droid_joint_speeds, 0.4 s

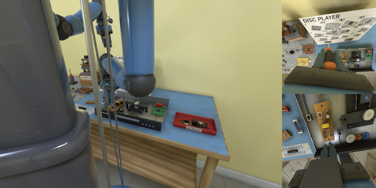R joints -16 -14 113 0 -99 52, 336 -142 86, 0 0 -100, -59 -81 0, 8. L joints -35 50 69 0 -105 166, 612 -160 359, 20 -14 -97, -75 -66 -6, 29. Torso joints 793. Base. Camera -338 -132 436, 87 -24 -43, -26 -96 1

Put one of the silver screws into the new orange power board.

[0.00, 0.01, -0.31, 0.00, 0.30, 0.00, 0.92, 0.00, 0.00, 0.00, 0.00, 0.00, 0.00, 1.00, 0.000, 0.000, 0.000, 0.000]
